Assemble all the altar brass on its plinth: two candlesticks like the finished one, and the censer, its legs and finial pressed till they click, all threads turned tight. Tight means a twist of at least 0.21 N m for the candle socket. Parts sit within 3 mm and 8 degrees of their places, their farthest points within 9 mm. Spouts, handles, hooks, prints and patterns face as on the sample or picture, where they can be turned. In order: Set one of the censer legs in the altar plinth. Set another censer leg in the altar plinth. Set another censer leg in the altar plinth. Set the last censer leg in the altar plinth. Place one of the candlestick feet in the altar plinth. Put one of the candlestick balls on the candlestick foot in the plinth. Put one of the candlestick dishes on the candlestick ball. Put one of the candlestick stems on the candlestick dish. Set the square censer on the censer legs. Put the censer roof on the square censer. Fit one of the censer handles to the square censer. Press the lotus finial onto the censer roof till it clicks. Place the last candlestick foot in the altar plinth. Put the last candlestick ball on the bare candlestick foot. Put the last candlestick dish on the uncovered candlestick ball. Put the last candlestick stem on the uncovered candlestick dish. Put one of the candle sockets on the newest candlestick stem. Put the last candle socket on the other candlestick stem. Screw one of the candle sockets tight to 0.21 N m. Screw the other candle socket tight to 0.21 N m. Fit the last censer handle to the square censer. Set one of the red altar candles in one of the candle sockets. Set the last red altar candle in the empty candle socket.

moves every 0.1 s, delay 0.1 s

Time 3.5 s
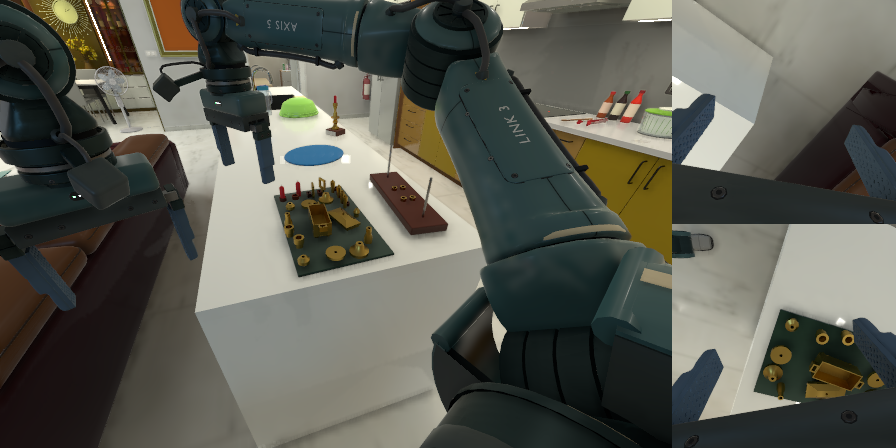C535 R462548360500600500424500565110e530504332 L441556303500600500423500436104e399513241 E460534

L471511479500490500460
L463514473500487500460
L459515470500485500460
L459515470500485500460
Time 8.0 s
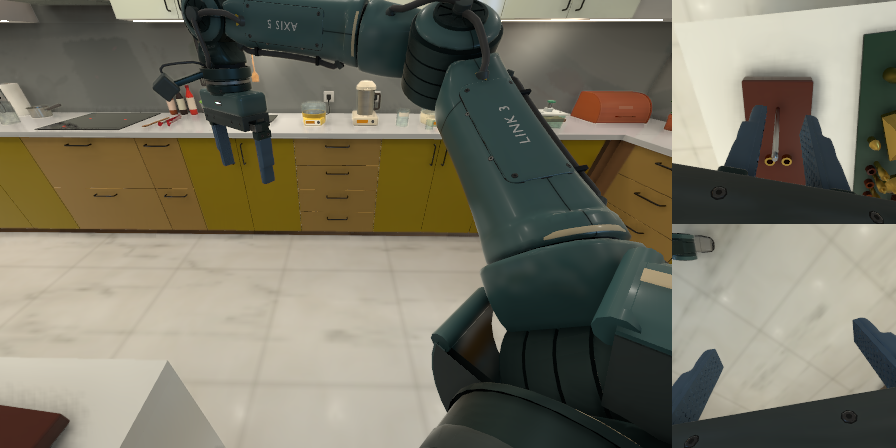C535 R462548360500600500424500565110e530504332 L399572273500600500466500406029e377524201 E460534

B506495485
B503498493
hold
hold
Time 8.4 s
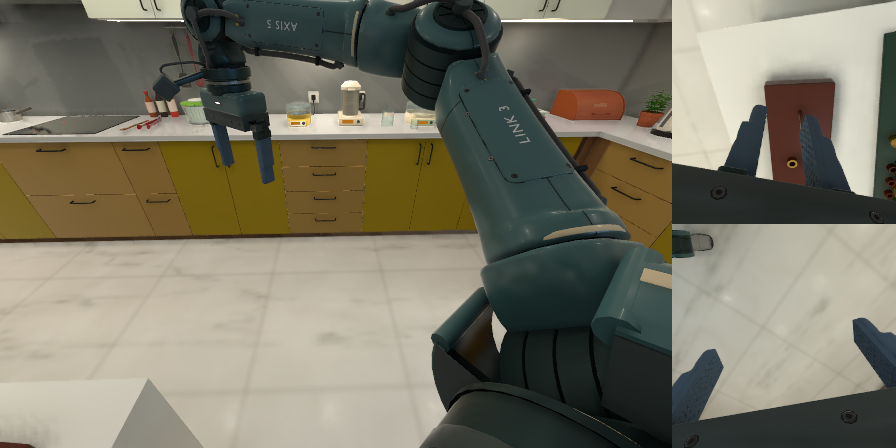C535 R462548360500600500424500565110e530504332 L399572273500600500467500406029e377524201 E460534

hold
hold
hold
hold
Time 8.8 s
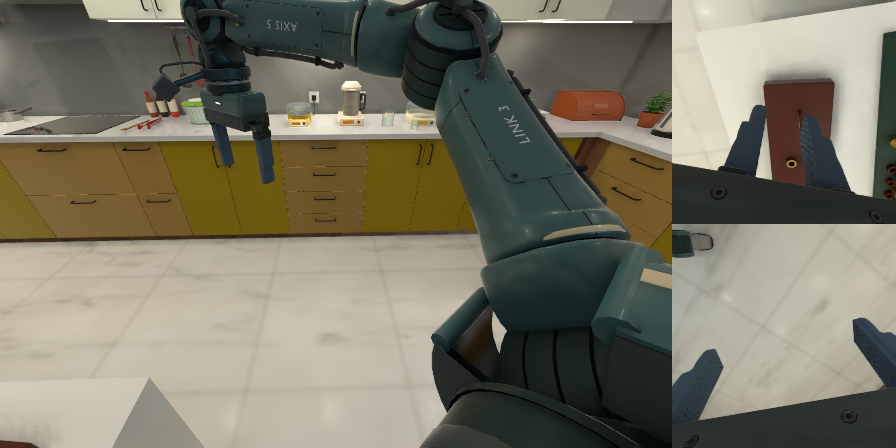C535 R462548360500600500424500565110e530504332 L399572273500600500467500406029e377524201 E460534

hold
E512501
E535502
E568504
E601505
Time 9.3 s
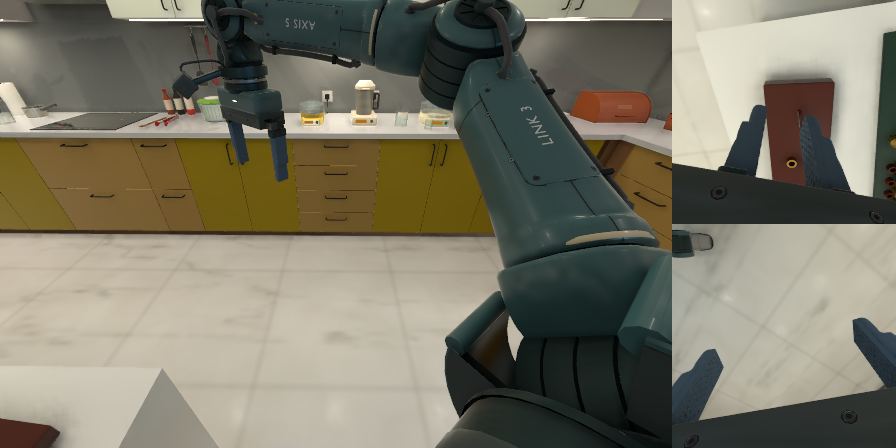C535 R477548363500600500432500574110e542503328 L405572285500600500456500410029e375524216 E467535

E628507
E646508
E653508
E649508
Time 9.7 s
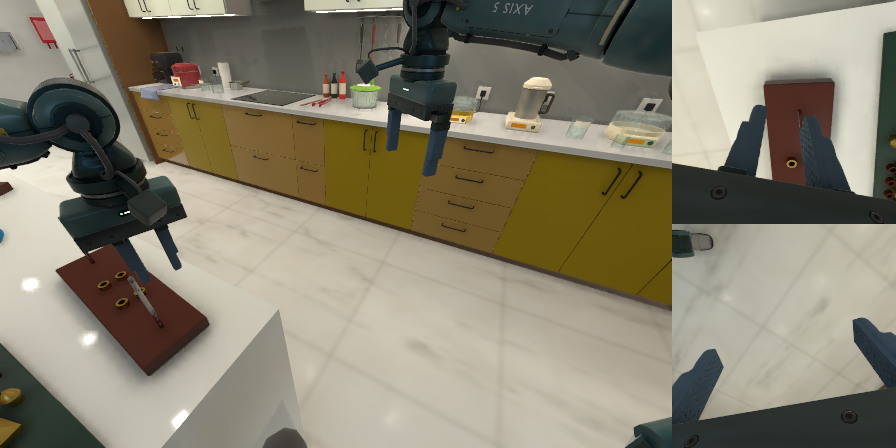C537 R556547354500600500483500599110e591503289 L452571327500600500414500449029e390523285 E500536

E632507
E606506
E572504
hold
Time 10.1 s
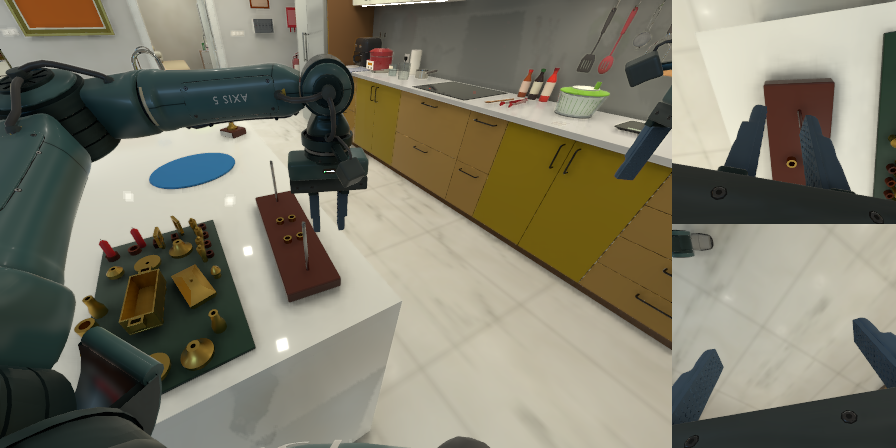C538 R612547309500600500535500594110e610502235 L509570337500600500400500498029e434522333 E530538

hold
hold
hold
hold
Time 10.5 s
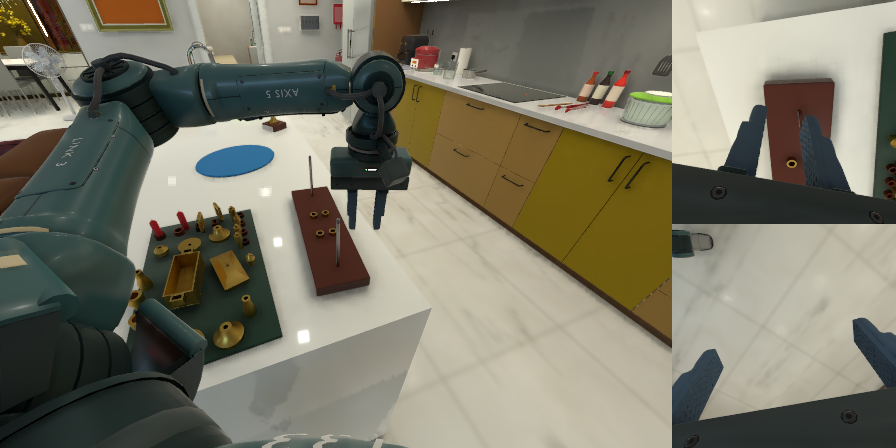C538 R615547305500600500538500592110e610502231 L513570337500600500400500502029e438522335 E532538

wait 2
L497494502500498500500
L492490506500496500500
L480495514500491500500
L469504521500487500500
